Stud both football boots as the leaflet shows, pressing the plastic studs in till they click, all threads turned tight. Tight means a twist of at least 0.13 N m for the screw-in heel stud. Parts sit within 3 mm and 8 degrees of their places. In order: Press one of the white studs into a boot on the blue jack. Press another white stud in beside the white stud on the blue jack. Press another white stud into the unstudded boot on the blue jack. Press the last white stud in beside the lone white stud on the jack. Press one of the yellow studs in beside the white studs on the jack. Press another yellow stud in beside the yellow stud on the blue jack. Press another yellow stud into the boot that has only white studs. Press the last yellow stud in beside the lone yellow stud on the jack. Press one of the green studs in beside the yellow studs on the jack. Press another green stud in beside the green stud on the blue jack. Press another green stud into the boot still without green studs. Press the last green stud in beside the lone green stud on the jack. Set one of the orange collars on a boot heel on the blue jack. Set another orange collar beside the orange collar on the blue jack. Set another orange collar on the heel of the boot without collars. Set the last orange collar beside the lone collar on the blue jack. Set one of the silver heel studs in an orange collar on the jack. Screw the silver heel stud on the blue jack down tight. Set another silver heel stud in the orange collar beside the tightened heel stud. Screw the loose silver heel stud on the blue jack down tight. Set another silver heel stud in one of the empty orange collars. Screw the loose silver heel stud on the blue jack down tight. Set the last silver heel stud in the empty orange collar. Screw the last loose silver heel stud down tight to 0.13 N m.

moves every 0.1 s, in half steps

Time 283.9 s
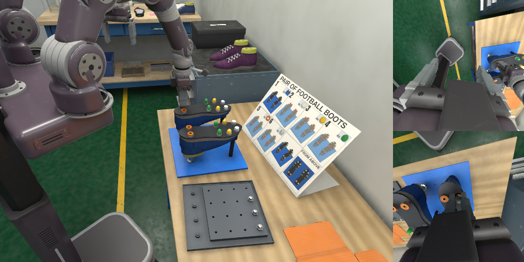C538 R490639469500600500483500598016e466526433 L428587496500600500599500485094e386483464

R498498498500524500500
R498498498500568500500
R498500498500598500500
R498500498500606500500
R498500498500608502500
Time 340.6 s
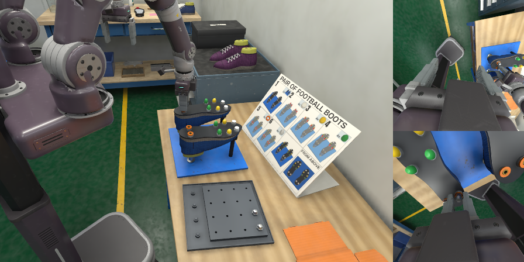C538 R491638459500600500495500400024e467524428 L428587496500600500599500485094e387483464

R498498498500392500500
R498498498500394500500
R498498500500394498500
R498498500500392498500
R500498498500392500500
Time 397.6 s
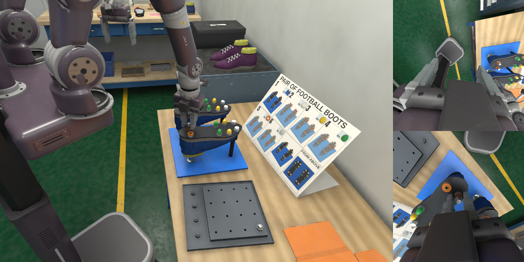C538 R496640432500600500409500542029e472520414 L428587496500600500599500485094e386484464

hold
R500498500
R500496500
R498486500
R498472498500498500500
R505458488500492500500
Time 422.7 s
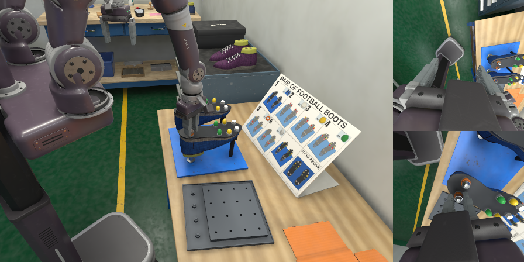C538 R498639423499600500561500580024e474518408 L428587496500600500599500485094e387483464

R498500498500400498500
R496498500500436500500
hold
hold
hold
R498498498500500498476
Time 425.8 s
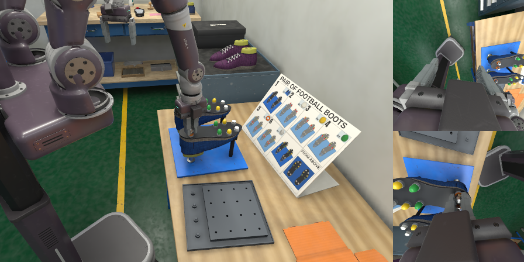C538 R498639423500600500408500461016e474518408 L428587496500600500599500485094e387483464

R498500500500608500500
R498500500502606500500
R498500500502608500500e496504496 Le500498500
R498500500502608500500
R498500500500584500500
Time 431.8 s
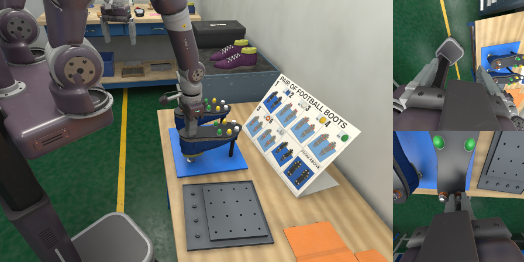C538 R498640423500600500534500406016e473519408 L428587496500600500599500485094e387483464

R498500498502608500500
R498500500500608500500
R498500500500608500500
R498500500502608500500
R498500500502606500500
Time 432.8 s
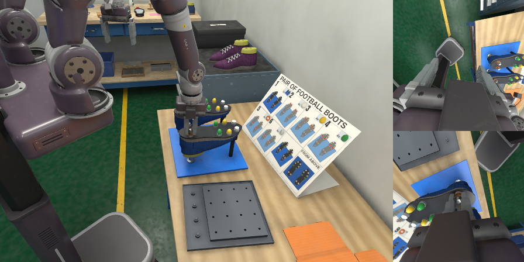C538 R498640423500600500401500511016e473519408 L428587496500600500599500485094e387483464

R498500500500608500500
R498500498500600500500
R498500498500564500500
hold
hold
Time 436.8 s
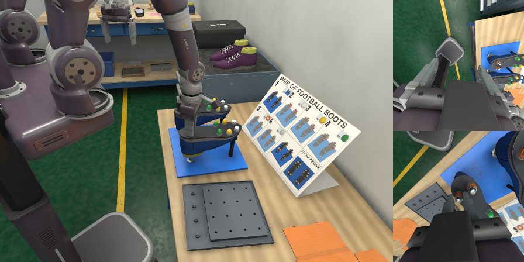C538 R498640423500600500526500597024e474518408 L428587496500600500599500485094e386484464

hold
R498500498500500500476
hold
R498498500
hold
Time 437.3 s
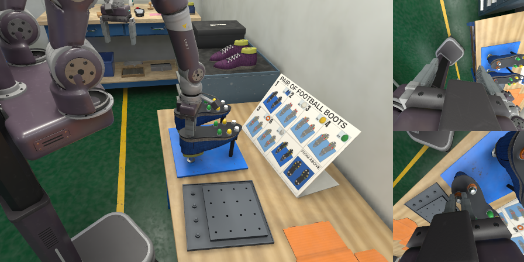C538 R498640423500600500526500597016e474518408 L428587496500600500599500485094e386484464

R498498500500524500500
R498498500500564500500
R498500500500592500500
R498500500500602500500
R498500500502602500500
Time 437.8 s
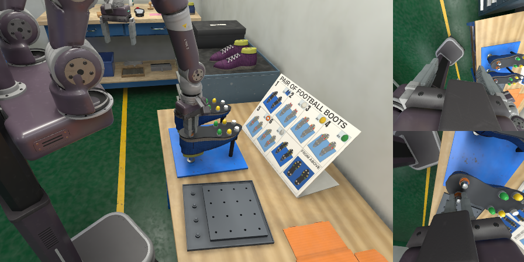C538 R498640423500600500582500558016e474518408 L428587496500600500599500485094e386484464

R498500500502604500500e496504496 Le500498500
R498500500500602500500
R498500500500602500500
R498500500502602500500
R498500500502602500500
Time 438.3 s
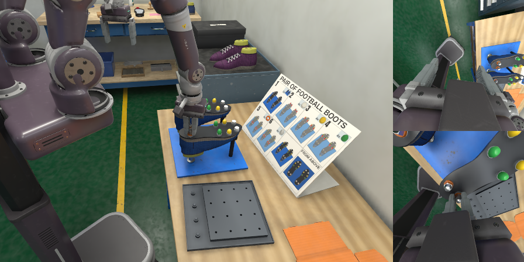C538 R498640423500600500594500466016e474519408 L428587496500600500599500485094e387483464

R498500500500604500500
R498500500500602500500
R498500500502602500500
R498500500502602500500
R498500500502604500500
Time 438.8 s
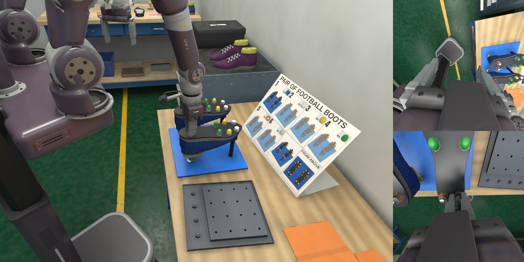C538 R498640423500600500526500403016e474518408 L428587496500600500599500485094e387483464

R498500500502604500500
R498500500502602500500e496504496 Le500498500
R498500500502602500500
R498500500502602500500
R498500498502602500500
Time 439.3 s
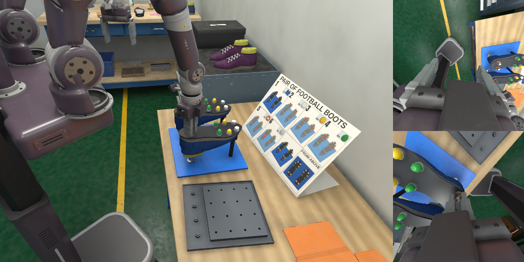C538 R498640423500600500436500423016e474519408 L428587496500600500599500485094e387483464

R498500498502604500500
R498500498500604500500
R498500498500602500500
R498500498500602500500
R498500498500602500500
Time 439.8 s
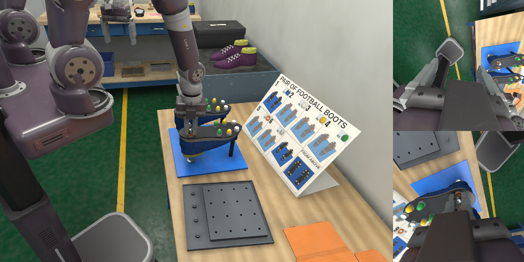C538 R498640423500600500400500499016e474518408 L428587496500600500599500485094e387483464

R498500498500602500500
R498500498500580500500
R498500498500540500500
hold
hold
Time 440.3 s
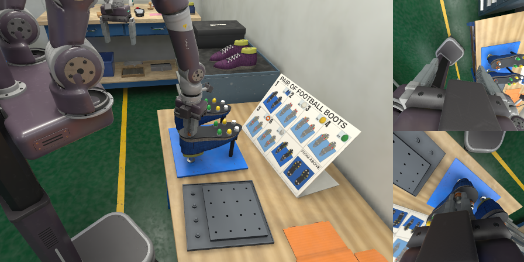C538 R498640423500600500414500551016e474518408 L428587496500600500599500485094e387483464

R498500500500502500516
hold
hold
hold
R498494498
R498484498
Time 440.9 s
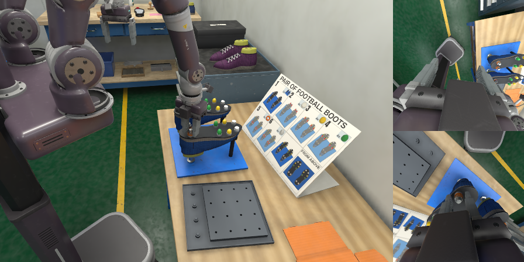C538 R498640423500600500414500552032e474518408 L428587496500600500599500485094e387483464

R498470500
R498446500500496500500e474464483
R498428498500488500500e462454476
R496432498500478500500
R496448500500468500500
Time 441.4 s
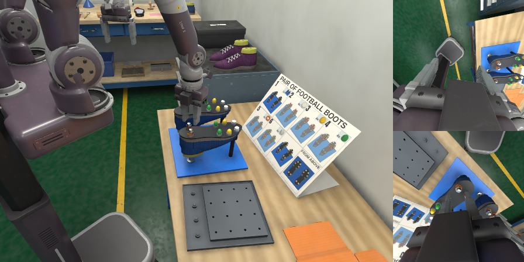C538 R498626423500600500410500544032e467509404 L428587496500600500599500485094e387483464

R498456500500464500500
R500456500500464500500
R500458500500464502500
R498458500500464502500
R498460498500466500500
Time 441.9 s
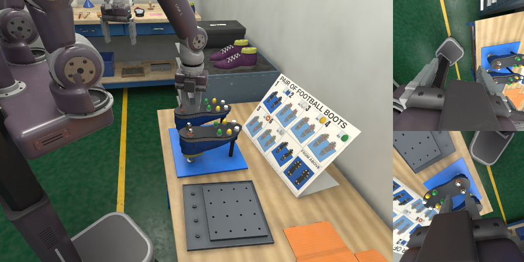C538 R498616423500600500401500515032e462502400 L428587496500600500599500485094e387483464

R496464498498470500500e490476495 Le500500500
R498474498498478500500
R498484500500486500500
hold
hold
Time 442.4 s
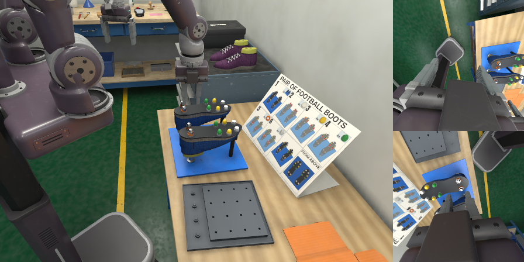C538 R498609423500600500400500493032e459498399 L428587496500600500599500485094e387483464

hold
hold
hold
hold
hold
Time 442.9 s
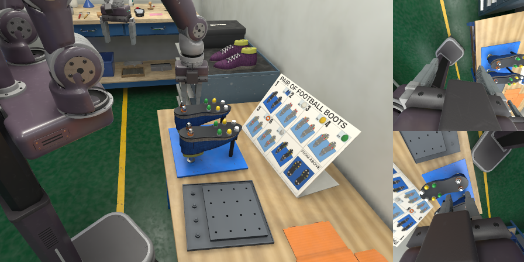C538 R498609423500600500400500494032e460498399 L428587496500600500599500485094e387483464

hold
hold
hold
hold
hold
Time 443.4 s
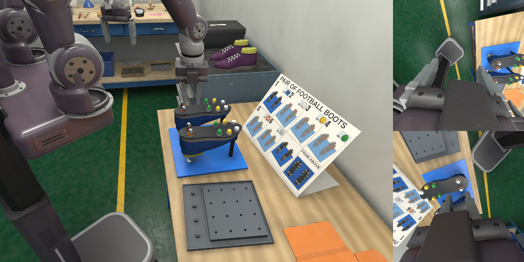C538 R498609423500600500400500494032e460498399 L428587496500600500599500485094e387483464

done
